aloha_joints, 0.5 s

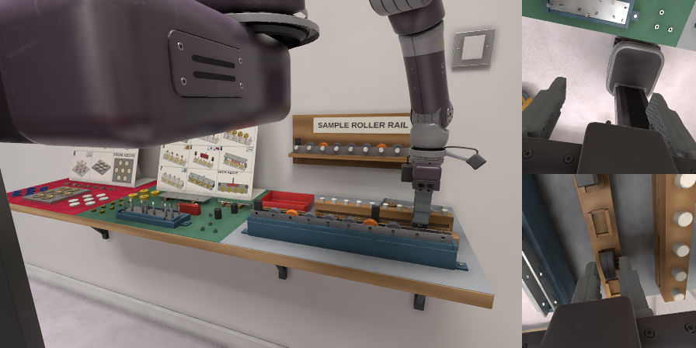R joints 24 75 13 60 0 32 -114, 509 -385 67, 0 0 -100, 100 -1 0, 24. L joints 13 6 26 123 0 25 -14, 332 253 310, 0 0 -100, 0 -100 0, 94. Torso joints 868. Base. Camera -197 -317 326, 88 40 -24, 41 -91 -4
[0.235, 0.107, 0.453, 2.143, 0.002, 0.438, -0.238, 1.00, 0.414, 1.315, 0.220, 1.045, 0.007, 0.557, -1.982, 0.26, 0.868, 0.000, 0.000, 0.000]

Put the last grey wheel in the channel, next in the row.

[0.235, 0.107, 0.453, 2.143, 0.002, 0.439, -0.237, 1.00, 0.411, 1.317, 0.218, 1.042, -0.003, 0.562, -1.977, 0.00, 0.868, 0.000, 0.000, 0.000]
